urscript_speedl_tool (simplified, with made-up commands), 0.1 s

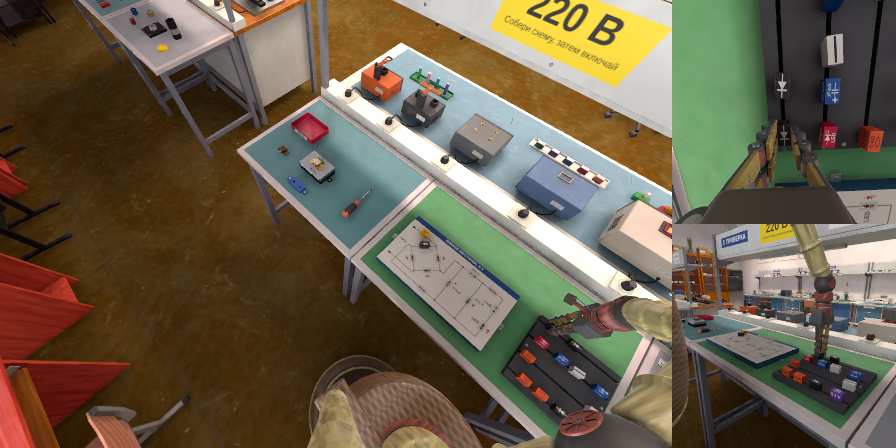R 732 1004 119, -1 100 -1, -72 -1 -69, 20. Base. Camera 1054, 0 89 45, 100 0 0

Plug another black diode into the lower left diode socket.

speedl(in_tool([0.006, -0.004, -0.051, 0.00, 0.00, 0.00]), a=5)
rq_move(254)
set_base([0.000, 0.000, 0.00])
